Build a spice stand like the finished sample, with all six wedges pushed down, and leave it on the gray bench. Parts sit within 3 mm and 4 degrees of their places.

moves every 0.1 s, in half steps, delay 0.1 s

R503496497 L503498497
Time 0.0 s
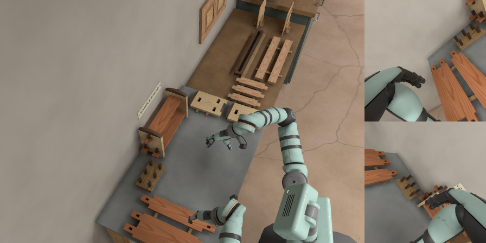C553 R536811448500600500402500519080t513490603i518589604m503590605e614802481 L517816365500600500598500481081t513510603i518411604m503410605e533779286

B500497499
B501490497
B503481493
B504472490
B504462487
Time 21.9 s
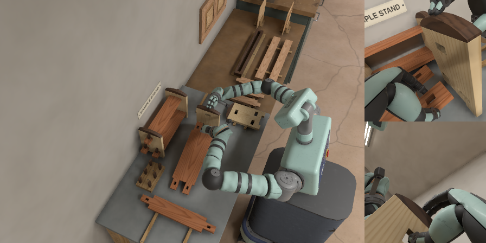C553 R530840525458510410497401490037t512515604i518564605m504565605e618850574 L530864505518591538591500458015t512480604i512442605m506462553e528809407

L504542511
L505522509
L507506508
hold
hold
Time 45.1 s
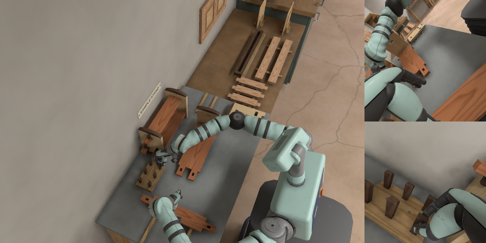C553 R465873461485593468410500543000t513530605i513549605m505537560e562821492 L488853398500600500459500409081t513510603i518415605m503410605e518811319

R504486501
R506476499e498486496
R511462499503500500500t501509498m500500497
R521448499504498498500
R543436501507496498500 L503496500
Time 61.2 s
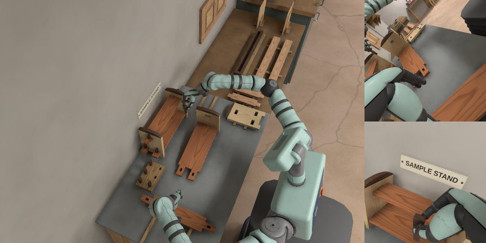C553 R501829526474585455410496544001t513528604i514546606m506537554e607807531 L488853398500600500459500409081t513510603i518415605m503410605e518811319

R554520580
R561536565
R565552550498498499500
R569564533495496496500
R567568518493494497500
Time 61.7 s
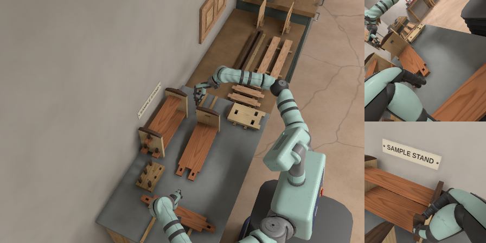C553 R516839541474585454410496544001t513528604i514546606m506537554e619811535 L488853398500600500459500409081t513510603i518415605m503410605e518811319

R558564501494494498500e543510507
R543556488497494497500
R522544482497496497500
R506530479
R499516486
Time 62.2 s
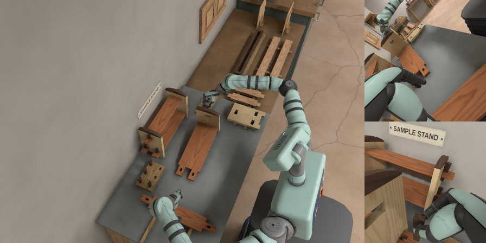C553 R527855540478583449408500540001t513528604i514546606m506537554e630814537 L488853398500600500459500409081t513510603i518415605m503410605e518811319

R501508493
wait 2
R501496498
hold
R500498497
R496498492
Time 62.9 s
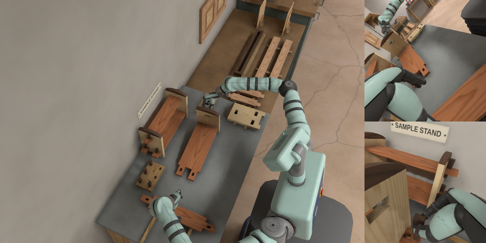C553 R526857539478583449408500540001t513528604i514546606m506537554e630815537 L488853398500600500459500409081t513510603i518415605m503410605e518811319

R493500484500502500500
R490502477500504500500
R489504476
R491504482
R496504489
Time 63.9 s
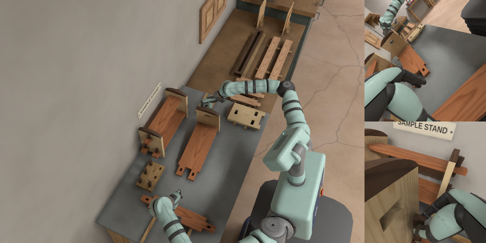C553 R523860534477583450409500541001t513528604i514546606m506537554e628816537 L488853398500600500459500409081t513510603i518415605m503410605e518811319

R503504500
hold
hold
hold
R501506498500502503500
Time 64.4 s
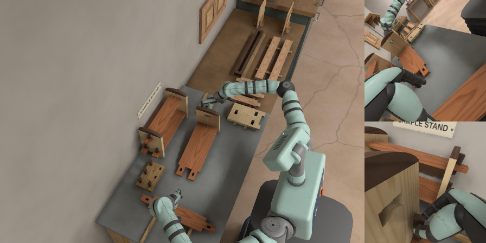C553 R523862534477583450409500541001t513528604i514546606m506537554e628817537 L488853398500600500459500409081t513510603i518415605m503410605e518811319

R503518500
R504524501
R504526501502500501500
R503522500
R503514500
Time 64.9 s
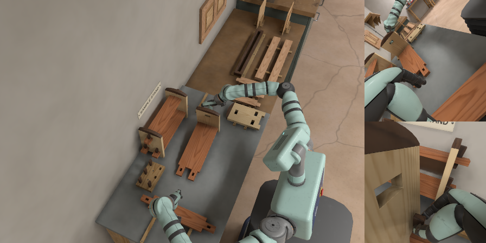C553 R524868534475583450409498542001t513528604i514546606m506537554e628819537 L488853398500600500459500409081t513510603i518415605m503410605e518811319

R503506500
Rt501506499i501494499
Rt500502500i500498500
Rt500499500i500501500
Rt500498500i500501499
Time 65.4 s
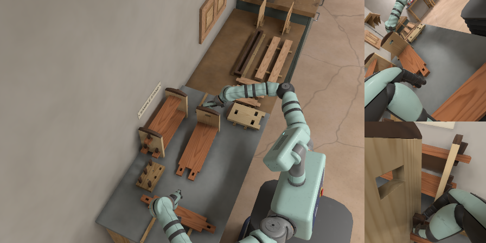C553 R524869535475583450409498542001t513528605i513547606m506537554e628820538 L488853398500600500459500409081t513510603i518415605m503410605e518811319

Rt500498499i500502499
Rt500497500i500502500
Rt499494500i499508500m500500501
Rt499492500i499509500m500498503
Rt500494500m500498504
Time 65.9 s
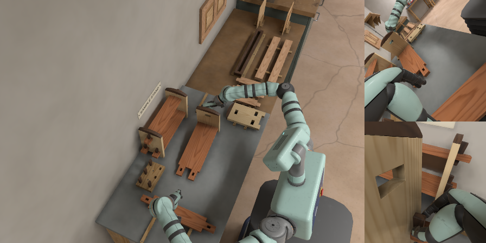C553 R524869535475583450409498542008t513523604i513552606m506537554e628820538 L488853398500600500459500409081t513510603i518415605m503410605e518811319

Rt500498500m500498504
Rt500501500m499501505
hold
hold
R501496498m500500502
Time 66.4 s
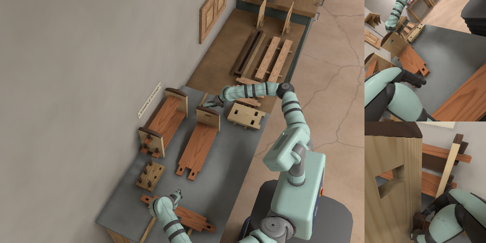C553 R524869535475583450409498542014t513520604i512558606m505536561e628820538 L488853398500600500459500409081t513510603i518415605m503410605e518811319

hold
R501494498m500500501
R501492498
R503486500
R505478504
R508460509
R508440512
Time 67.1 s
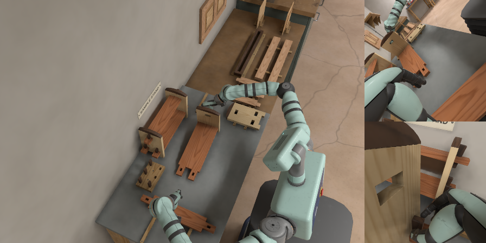C553 R524867535475583450409498542014t513521604i512558606m505536562e629819537 L488853398500600500459500409081t513510603i518415605m503410605e518811319

R507420511501500498500
R503404505503502497500
R500394497504502498500
R496394486504502498500e486464491
R487402469503502500500
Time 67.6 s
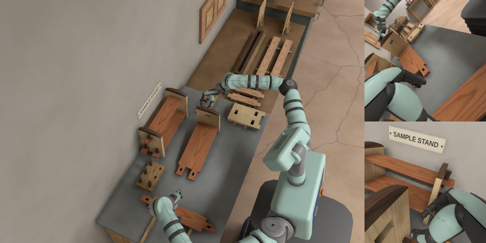C553 R525845537476584452410499543014t513521604i512558606m505536562e630812537 L488853398500600500459500409081t513510603i518415605m503410605e518811319

R475412451503500503500
R464436433503500500500
R456458421
R451482411501500498500 L500504500
R450500406503500497500 L502514501
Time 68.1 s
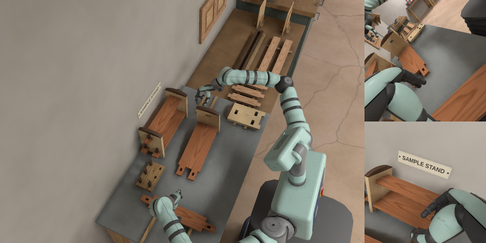C553 R517826523476586454410498544014t513521604i512558606m505536562e621805534 L488853398500600500459500409081t513510603i518415605m503410605e518810319

R452514407503500497500e433494482 L503530503
R455522407503498497500e432492479 L502546504500502500500
R455528407 L502556504
R456532408501498498500 L502556507
R456532411501498498500 L502542507
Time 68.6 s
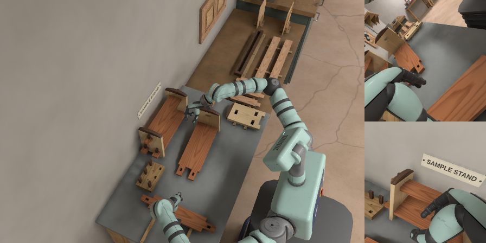C553 R503831498479587456410501543014t513521604i512558606m505536562e604803529 L488864399500600500458500409081t513510603i518415605m503410605e517815320

R458536412500498497500 L503528503
R457540414 L504512501
R453540415
R447540419
R444544423497500500500
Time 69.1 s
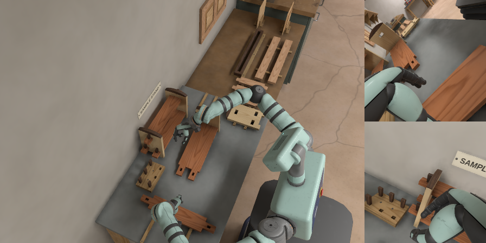C553 R490841474482588456409503542014t513521604i512558606m505536562e585806519 L488871400500600500458500409081t513510603i518415605m503410605e516819321

R443546428e430530433
R439544433496502502500e437532428
R435544434495502503500e439542423 L503496500
R432546437492502507500e446548418
R432548445492502509500
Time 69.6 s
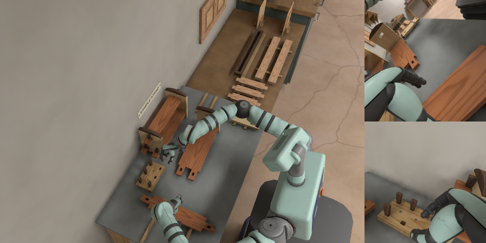C553 R472854454482587453409504542014t513521604i512558606m505536562e567814501 L488871400500600500458500409081t513510603i518415605m503410605e516819320

R435544450494502511500
R451538463495502509500
R466524478495502509500
R485510493
hold
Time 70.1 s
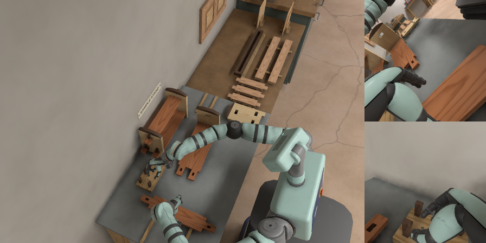C553 R456866441476582449410501543014t513521604i512558606m505536562e558825480 L487871400500600500458500409081t513510603i518415605m503410605e516819320

hold
hold
hold
hold
R506496502
R510496503
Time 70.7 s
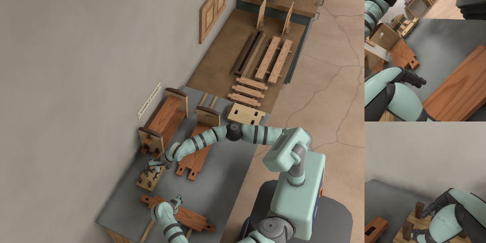C553 R455866441475582448410500543014t513521604i512558606m505536562e558826479 L487871400500600500458500409081t513510603i518415605m503410605e516819320

hold
hold
hold
R502502494 L502506501
R500512490500498500500 L502516501t500493501i500501500m500503500
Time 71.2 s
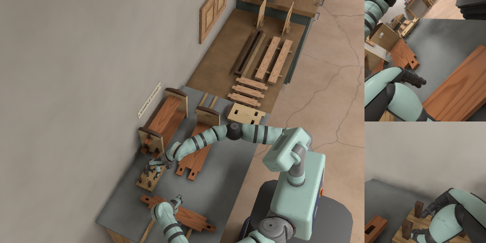C553 R456866441475582449410500543014t513521604i512558606m505536562e558826480 L487871400500600500458500409081t513510603i518415605m503410605e516819320

R497522485 L502526501498502499500t500491501i500503500m500505500
R495526481t500503500i500496500 L502532501i500502500
R497522485t500505500i500494500 L504528501499500502500t500494500i500499499m500505500
R500514490500500500500 L504522501t500495500m500505500
R504504495t500504500i501494500 L504512501t500499500i500493498
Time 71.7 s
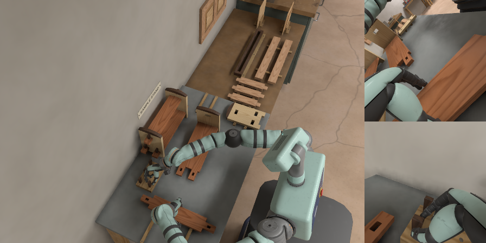C553 R453873437476582448409500542009t513524604i513555606m505536562e557830473 L487879400500600499457500410072t513502604i517419607m504416605e516822322

Rt500504500i501494500 L503506500m500505500
Rt500504500i501494500 L502502501m500505500
Rt500504500i501494500 Lm500501500
Rt500504500i501494499 Lt500483501i500506502m500503500
Rt500503499 Lt501468499i500516503m500508500
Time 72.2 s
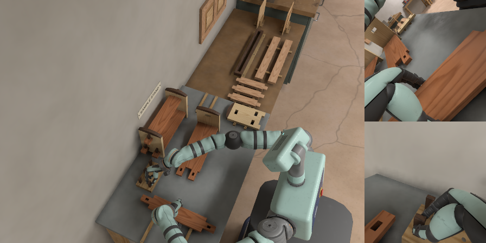C553 R453874437476582448409500542001t513528605i514548606m505536562e557831471 L487881400500600499457499410072t513503604i517415606m504420605e515823322

Rt501507498i501492497m500500498 Lt502458494i500524502m500513499
Rt501507497i501493497m500500497 Lm500514499
Rt501510497i501492497 Lm500515499
R507494501t501509498m500500497
R507486501m500500497
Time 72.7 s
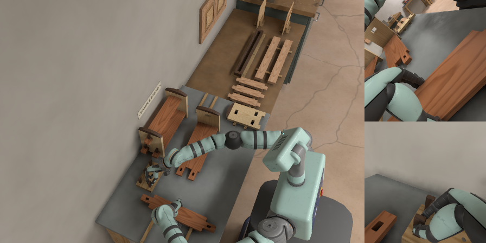C553 R453873437476582448409500542000t513529604i514547606m505536560e557831471 L487881400500600499457499410066t513498605i518419607m504420605e515823322

R507476501 L503498500
R512460507
R520444514501498496500m500500497
R533432529503496493500
R546428545506496492500e516448569
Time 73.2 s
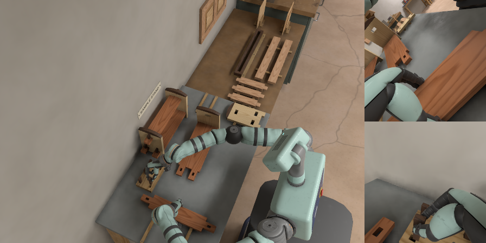C553 R455864439478583449409501541000t513529605i514547606m505537556e557826475 L487881400500600499457499410066t513498605i518419607m504420605e515823322

R556426558506496492500 L504496501
R561426562506496492500 L504494501
R561428565 L502484501
R563432569503496497500 L502470501
R564436570 L505454504e499478504
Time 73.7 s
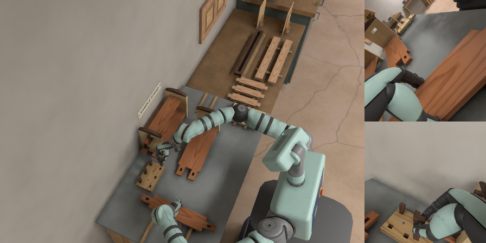C553 R470845455483586452408504539000t513529605i514547606m505537555e565812497 L487879400500600499457499410066t513498605i518419607m504420605e516823322

R565440573501498498500 L507444508500498500500
R564444577501498498500 L507438516501488498500
R561450580501498498500 L507438526501478498500
R560452582501498498500 L508450532503472497500
R561454583 L509462536503468497500
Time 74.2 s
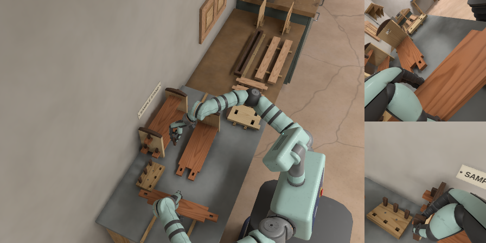C553 R486831475484587454408503538000t513529605i514547606m505537555e581805515 L488865405501600500468500405066t513498605i518419607m504420605e516816321

R561458583e560488541 L510470539501464496500
R563460584e562490538 L511476540501464496500
R565462586e565494534 L513480541503464497500
R565466586502500501500e562498532 L512482543503464497500
R566470584503500503500e564498526 L512484543503464497500
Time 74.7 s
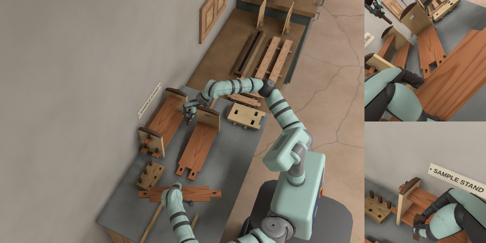C553 R503820498484587454407503538000t513529605i514547606m505537555e600802527 L491859416504600502502502400066t513498605i518419607m504420605e516811324

R566476584 L512488543503464497500
R567482583502500501500 L512488543503464497500
R569492584503502503500 L512490543501464496500e492474535
R570506579 L514492543502464494500
R568522575 L513490541503464497500
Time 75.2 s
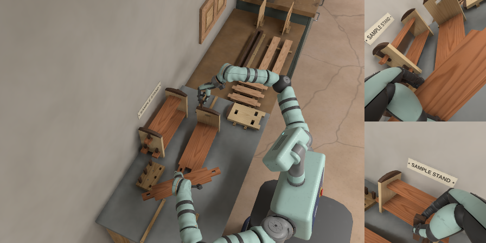C553 R521817521481588456408500539000t513529605i514547606m505537555e619802533 L493857428507600505535503406066t513498605i518419607m504420605e514805331

R556534558500500500500 L512492543503464497500
R541542538 L512494543503464497500
R523538513498502499500 L513494541503464497500
R505530494 L513494541504462495500
R499518489500500500500 L513496541504462495500
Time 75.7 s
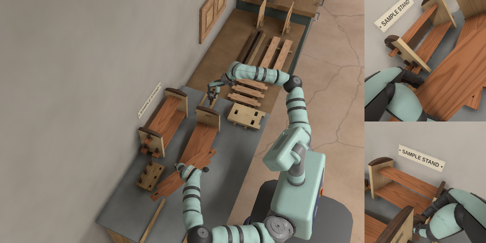C553 R532827532481588456408500539000t513529605i514547606m505537555e634805535 L496856440508599510565502424066t513498605i518419607m504420605e512800343

R499508492 L513496541503464497500
L513496541503464497500
R503498497 L516498544503464497500
L517498552503468497500t502462494i499520502
L521498560503474497500e513492583
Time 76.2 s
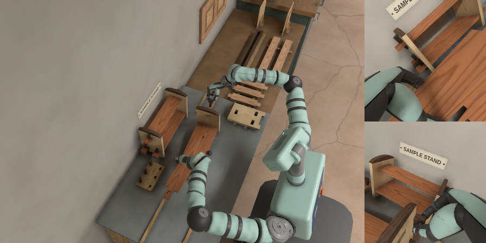C553 R532829531481588456408500539000t513529605i514547606m505537555e634806535 L500857453507599514587501450066t513498605i518419607m504420605e513796360

L524496563501482498500e517492583
L525494561500490500500
L521494550
L517492537
L513492526
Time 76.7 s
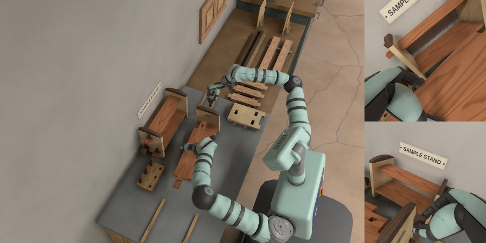C553 R532829532481588455408500539000t513529605i514547606m505537555e634806535 L505857470507599515592500461067t513498605i517418606m503420605e517794380

L511490522
L510490516
L508492509
L505494504
hold
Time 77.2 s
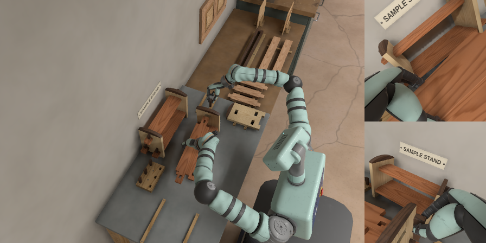C553 R532829532481588455408500539000t513529605i514547606m505537555e634806535 L508856475507599515592500460067t513498605i517418606m503420605e520795386

hold
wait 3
R499496494 L501496493
R498496493
hold
hold
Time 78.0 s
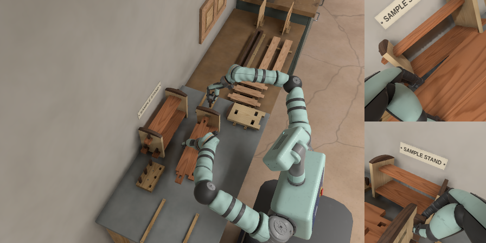C553 R531829531481588455408500539000t513529605i514547606m505537555e634806535 L507856475507599515592500460067t513498605i517418606m503420605e519795385

hold
L503492500501500498500
L504490501
L506490499503502500500
L506490499
hold
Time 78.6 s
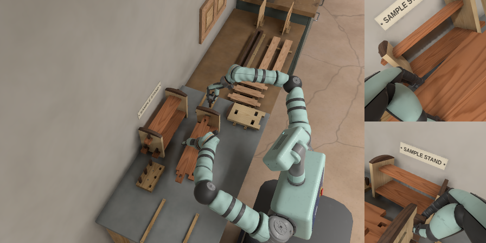C553 R531829531481588455408500539000t513529605i514547606m505537555e634806535 L508855475507598516591500460067t513498605i517418606m503420605e519794385

Lt501463494
hold
hold
L501496498
L502496501
Rt502509497i501492498m500501500 L505496504
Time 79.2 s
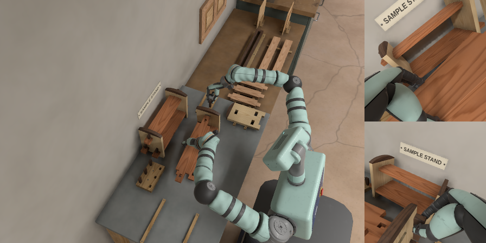C553 R531829531481588455408500539000t513529605i514547606m505537555e634806535 L508855476507598516591500460067t512498605i517418606m503420605e520794385

L506494505
L507494508
L505494507
L503494503
hold
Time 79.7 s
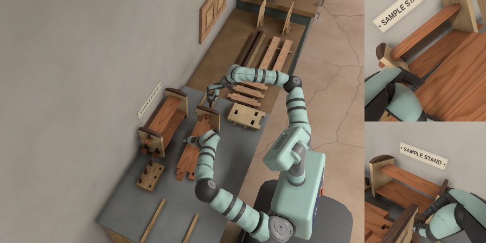C553 R531829531481588455408500539000t514530604i513548606m505538554e634806535 L509855478507598516592500460067t512498605i517418606m503420605e520795388

hold
L503494500
L504494501
L505494504
L503494503
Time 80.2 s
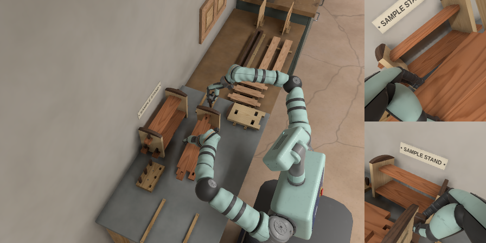C553 R531829531481588455408500539000t514530604i513548606m505538554e634806535 L510854479507598516592500460067t512498605i517418606m503420605e521795388

Rt500507498 L503494500
hold
hold
R504496498 L503494503
R507496501 L507492511
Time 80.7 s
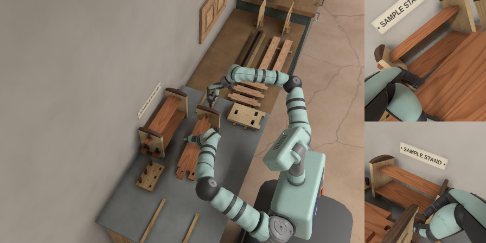C553 R531829531481588455408500539000t513530604i513548606m505538554e634806535 L510854480507598516592500460067t512498605i517418606m503420605e521795389

R507496503 L512490517498500499500
R507496503 L515488523
R506496502 L515488525499500502500
L513488526499500502500
L514490521
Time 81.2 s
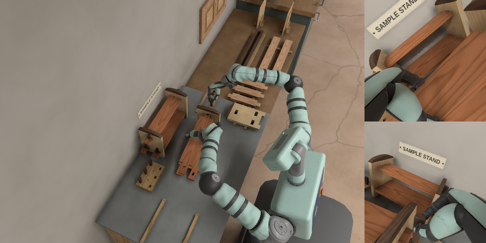C553 R532829533481588455408500539000t513530604i513548606m505538554e635806535 L513853486507599515592499460067t512498605i517418606m503420605e524795395

L512490517500500500500
L507492511
L505494504
hold
hold
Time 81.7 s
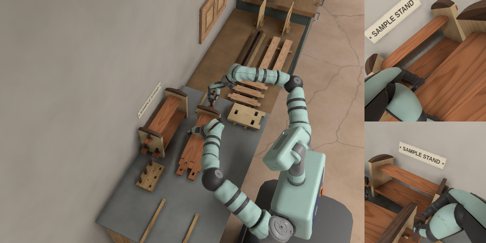C553 R532829532481588455408500539000t513530604i513548606m505538554e635806535 L515852490508599514592499460067t512498605i517418606m503420605e527796400

hold
R499498489500500503500
R495500481501500506500
R492502475501502506500
R490504474501502506500
R494504479501500506500 Lt503463494m501516500
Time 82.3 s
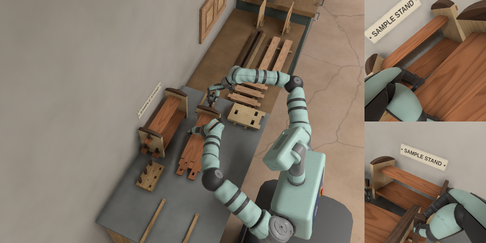C553 R531830529478587456408497540000t513530604i513548606m505538554e635806535 L515852490508599514592499460067t512498605i517418606m503420605e527796400

R499502489
R501502496
R501504496
R501506496
R501508498i502490497
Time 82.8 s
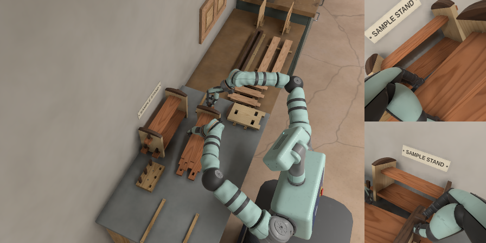C553 R530832527476587456408495540000t513530604i513548606m505538554e635807535 L515852490508599514592499460067t512498605i517418606m504420606e527796400

R501508498 L501496498500500500500
hold
R501500496
L503494497
hold
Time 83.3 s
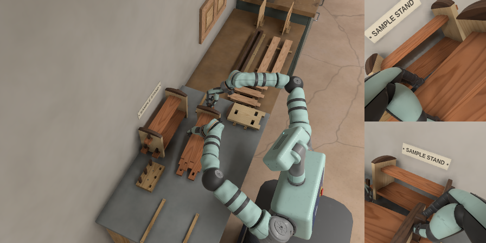C553 R530834528476587456408495540000t513529605i514547606m505538554e636807536 L514852490508599514592499460067t512498605i517418606m504420606e527796400

hold
R503506497502502501500
R503516497
R504522498500502503500
R504526498502502504500
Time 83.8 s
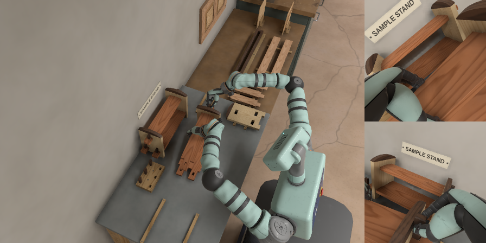C553 R530836528475587457409494541000t513529605i514547606m505538554e636807536 L514852490508599514592499460067t512498605i517418606m504420606e527796400

R504522498
R503514497
R501506496
R501504496t501506498i501493497
Rt500502499i500498499 L503496500500500500500
